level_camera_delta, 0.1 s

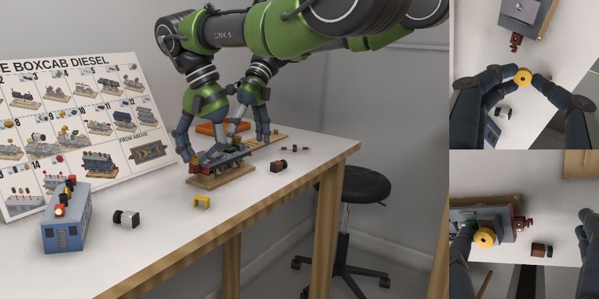R 60 284 942, -9 99 -11, 62 14 77, 126, tips 0 -75 145, 12 74 147, -12 74 147. L -51 261 746, -17 98 11, 89 20 -40, 14, tips 0 17 144, 12 -16 146, -12 -14 146. Base. Camera 351, 1 31 95, 100 -2 0

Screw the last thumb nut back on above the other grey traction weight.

R503507501503500497491t500515505i500500500m500500500 L509487520499440491486t500492497i500508497m500506498 B500500500
